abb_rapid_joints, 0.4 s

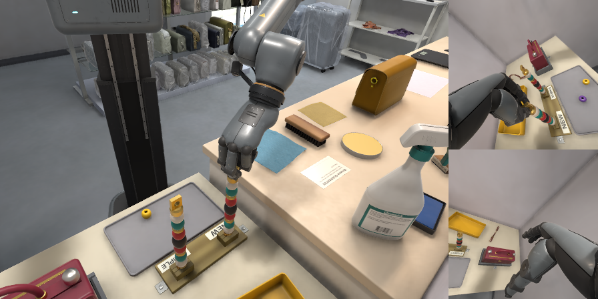R joints 77 64 -36 101 -109 98 -134, 549 -131 551, 0 0 -100, 100 0 0, 96, tips 17 -13 122, 29 106 123, 6 107 125, -18 107 121. L joints 66 80 -80 109 94 -33 -8, 584 232 243, -1 0 -100, -68 74 1, 2, tips 17 -37 122, 24 -57 124, 6 -55 123, -13 -42 57. Torso joints 793. Base. Camera 977 97 606, -76 22 -61, 24 97 4
T_ROB_R: MoveAbsJ [77.1,64.0,-35.8,100.8,-109.1,98.1,-133.6], vmax, fine, tool0;
T_ROB_R: g_MoveTo 96.0;
T_ROB_R: Set_thumb [16.8,-12.7,121.9];
T_ROB_R: Set_index [29.1,106.0,123.5];
T_ROB_R: Set_middle [5.6,107.0,124.6];
T_ROB_R: Set_ring [-18.0,106.8,121.1];
T_ROB_L: MoveAbsJ [65.5,80.3,-80.5,109.1,93.9,-33.4,-8.1], vmax, fine, tool0;
T_ROB_L: g_MoveTo 2.4;
T_ROB_L: Set_thumb [16.9,-36.7,122.5];
T_ROB_L: Set_index [24.4,-56.5,124.2];
T_ROB_L: Set_middle [5.6,-54.7,122.6];
T_ROB_L: Set_ring [-13.5,-42.2,56.7];
Set_torso [793.4];
Set_base [0.0,0.0,0.0];

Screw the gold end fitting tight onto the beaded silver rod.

T_ROB_R: MoveAbsJ [77.1,64.0,-35.7,100.8,-109.1,98.1,-133.7], vmax, fine, tool0;
T_ROB_L: MoveAbsJ [62.9,69.3,-68.4,89.2,121.6,-59.7,-63.4], vmax, fine, tool0;
T_ROB_L: g_MoveTo 0.0;
T_ROB_L: Set_thumb [18.9,-51.7,117.5];
T_ROB_L: Set_index [23.4,-47.5,121.2];
T_ROB_L: Set_middle [5.6,-48.7,120.7];
T_ROB_L: Set_ring [-13.5,-43.0,55.9];
